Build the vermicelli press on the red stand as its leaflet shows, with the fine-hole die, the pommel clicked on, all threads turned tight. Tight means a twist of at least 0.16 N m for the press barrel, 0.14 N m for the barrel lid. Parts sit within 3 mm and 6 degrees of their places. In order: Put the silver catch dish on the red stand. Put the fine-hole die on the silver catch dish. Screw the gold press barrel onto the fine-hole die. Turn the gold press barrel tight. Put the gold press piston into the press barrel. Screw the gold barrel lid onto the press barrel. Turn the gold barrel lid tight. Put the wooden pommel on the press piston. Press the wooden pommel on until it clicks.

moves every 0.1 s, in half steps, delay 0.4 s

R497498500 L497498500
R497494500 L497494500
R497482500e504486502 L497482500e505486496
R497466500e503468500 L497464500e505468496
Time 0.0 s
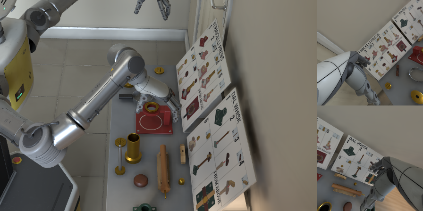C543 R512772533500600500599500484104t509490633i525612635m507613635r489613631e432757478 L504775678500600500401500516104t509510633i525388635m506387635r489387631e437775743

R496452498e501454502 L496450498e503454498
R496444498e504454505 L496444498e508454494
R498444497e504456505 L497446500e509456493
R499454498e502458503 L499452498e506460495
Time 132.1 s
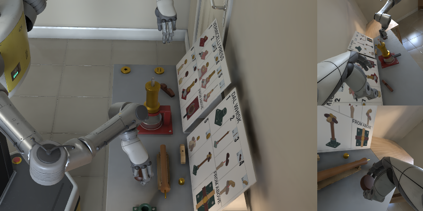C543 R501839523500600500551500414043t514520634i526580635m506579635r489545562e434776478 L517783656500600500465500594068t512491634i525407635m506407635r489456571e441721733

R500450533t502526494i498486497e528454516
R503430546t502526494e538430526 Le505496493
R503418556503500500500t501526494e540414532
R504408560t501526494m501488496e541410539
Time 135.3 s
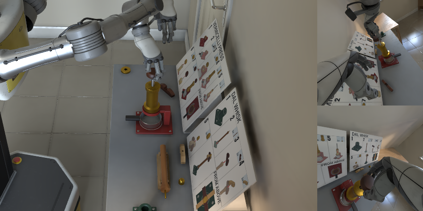C543 R508786598501600501551500414043t514520634i526580635m507579635r489547560e456716544 L517783656500600500465500594068t512491634i525407635m506407635r489456571e441720732

Rt502526494
Rt502526494
Rt502526494
Rt502526494
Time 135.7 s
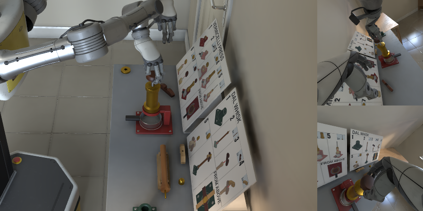C543 R508789598501600501551500414043t514520634i526580635m507579635r489547560e457717544 L517783656500600500465500594068t512491634i525407635m506407635r489456571e441720732

R496498498498500501500t501513498i499493499m500494499
R497498500t500501500i500499500m500499500
R497498500498500501500t500499500i500501500m500501500
R499498498
Rt500500499i500501500m500501500
Ri500501500m500501500
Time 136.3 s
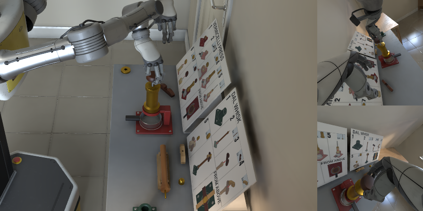C543 R508789598501600501551500414044t514520634i526580635m507579635r489547560e457717545 L517783656500600500465500594068t512491634i525407635m506407635r489456571e441720732

R496490498t499496500i500505500m500505500r500500501
R498478497m500506500r500498505
R498470497t499497501i499503500m500504500
R498472497t500500501r500499506
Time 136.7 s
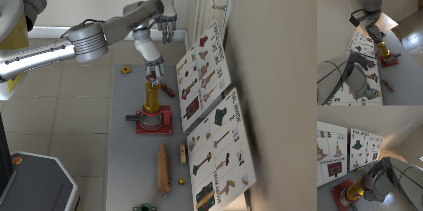C543 R508789598500600500551500414048t513518634i526582635m507581635r489547560e457717545 L517783656500600500465500594068t512491634i525407635m506407635r489456571e441720732

R499478498t500501500r500499506
Rr500499505
Rr500498504
Rr500499502
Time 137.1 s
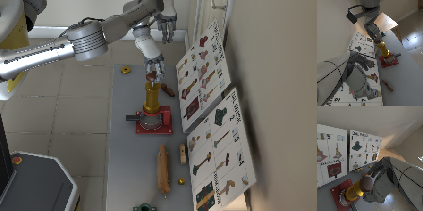C543 R508785598500600500551500414056t513514634i526586635m507587636r489545565e456715545 L517783656500600500465500594068t512491634i525407635m506407635r489456571e441720732

hold
Rt501503500i500497500m499496500
R496498498500502500500t501507500i500493500m499493500
Rt502510500i500490500m500490500
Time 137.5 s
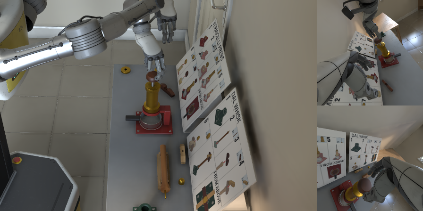C543 R508783598500600500551500414055t513515634i525586635m507587636r489543571e456714545 L517783656500600500465500594068t512491634i525407635m506407635r489456571e441720732

Rt502511500i500489500m500489500
R498498497499502498500t502510500i500489500m500489500
Rt501509500i500495500m500494500
R499496498500502500500t500502500i500495500m500495500
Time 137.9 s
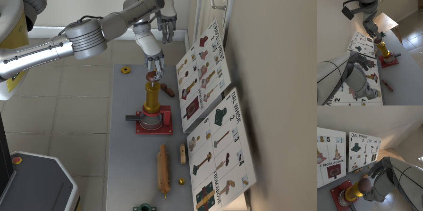C543 R508783598500600500550500414039t514523634i525578635m507578636r489543571e456714545 L517783656500600500465500594068t512491634i525407635m506407635r489456571e441720732

Rt500502500
R496502498i500498500m500498500
R496512498500496500500t501510498i499495499m500495498r500500498
R496516498t500501500i500499500m500499500r500500501
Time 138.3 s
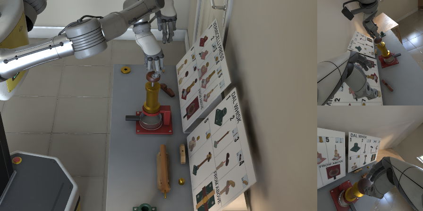C543 R509783598501600499549499413022t515531634i526570635m507570636r489543571e456714546 L517783656500600500465500594068t512491634i525407635m506407635r489456571e441720732

R498516497t500503499i500498499m500498499r500500501
R498524497t500507498i500495499m500498499r500501498
R498530497t500509498m500497499r500500497
R500530497t501511497i499493498m500496498r500500497
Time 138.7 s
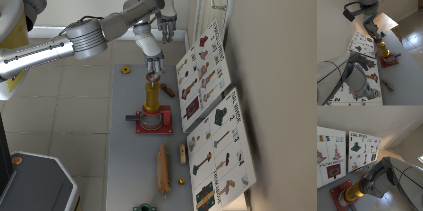C543 R508784598501600500551499414016t516534634i525567635m507566635r489543570e456715545 L516783656500600500465500594068t512491634i525407635m506407635r489456571e441720732

R500532497t501512497r500500497
Rt501510497i499493498m500499499r500500497
Rt500509498m500500501r500500497
Rt500509498r500501497
